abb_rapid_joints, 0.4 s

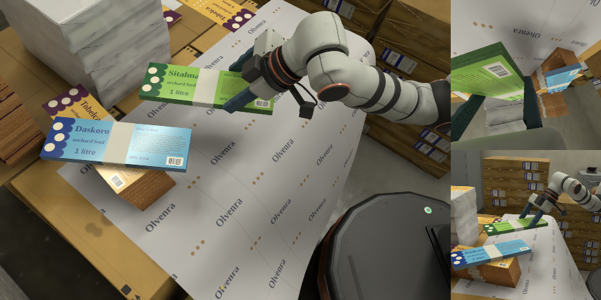R joints 8 12 113 3 -86 16, 490 -288 618, 57 -12 -81, 22 98 0, 87. Torso joints 507. Camera 569 122 1137, -10 -51 -85, -99 10 5
MoveAbsJ [7.6,11.6,112.7,3.1,-85.7,15.6], vmax, fine, tool0;
g_MoveTo 87.3;
Set_torso [506.7];

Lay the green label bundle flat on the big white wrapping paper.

MoveAbsJ [5.7,4.7,103.9,-12.4,-78.2,29.1], vmax, fine, tool0;
g_MoveTo 77.0;
